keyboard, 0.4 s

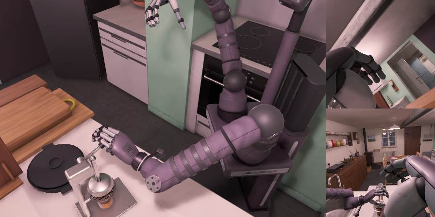R 29 392 883, 20 64 -75, -76 -38 -52, 114, tips 15 -24 137, 21 109 141, 4 109 141, -13 110 136, -28 111 118. L -206 699 586, -80 42 43, 33 91 -27, 57, tips 15 -4 140, 21 -76 141, 5 -77 140, -12 -80 136, -27 -83 121. Camera 953, 0 68 74, 100 -1 0

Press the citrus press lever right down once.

R> a1 L> d2 r29 w2 i10 l13 x2 index 0 -2 -1 middle -1 -2 0
